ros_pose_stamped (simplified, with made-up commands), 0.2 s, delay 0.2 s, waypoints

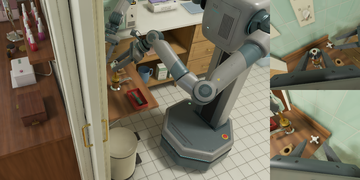R 669 -352 924, 63 33 -71, 47 -88 0, 72. L 672 -163 1019, 61 -41 -68, -55 -83 0, 52. Camera 1185 730 1858, -42 -58 -70, -83 55 5
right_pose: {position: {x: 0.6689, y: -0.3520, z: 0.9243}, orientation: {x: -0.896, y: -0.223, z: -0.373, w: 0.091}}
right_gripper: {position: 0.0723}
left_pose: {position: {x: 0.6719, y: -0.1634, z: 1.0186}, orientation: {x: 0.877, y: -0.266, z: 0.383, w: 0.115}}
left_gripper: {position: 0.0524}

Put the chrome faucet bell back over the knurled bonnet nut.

right_pose: {position: {x: 0.6815, y: -0.3423, z: 0.9080}, orientation: {x: -0.898, y: -0.221, z: -0.369, w: 0.090}}
left_pose: {position: {x: 0.6724, y: -0.1630, z: 0.9709}, orientation: {x: 0.877, y: -0.265, z: 0.383, w: 0.115}}
left_gripper: {position: 0.0425}
